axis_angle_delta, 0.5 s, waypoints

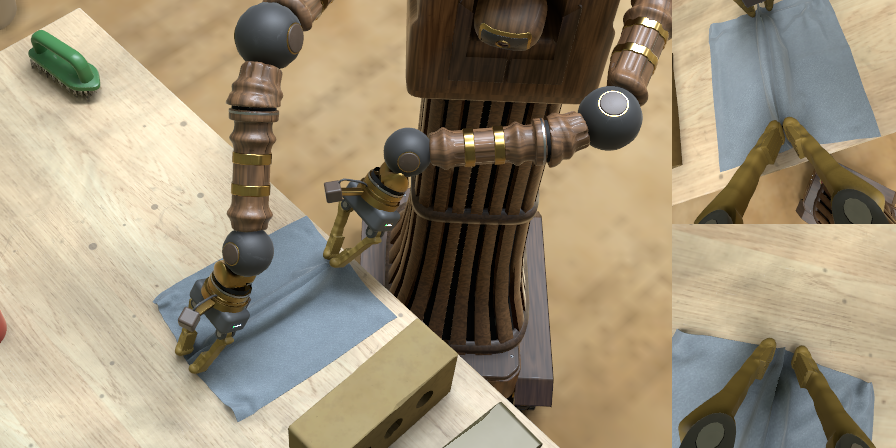R 632 -474 19, 36 -41 -84, -75 -66 0, 22. L 465 -267 54, 38 -48 -79, -79 -62 0, 1. Camera 1375 -229 1422, -58 -2 -82, -5 100 1

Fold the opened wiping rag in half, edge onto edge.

right position: 0.0 0.0 -0.5; rotation: 0.68 0.52 -0.51 0.3; gripper: 1.1
left position: 0.0 0.0 0.0; gripper: 0.0
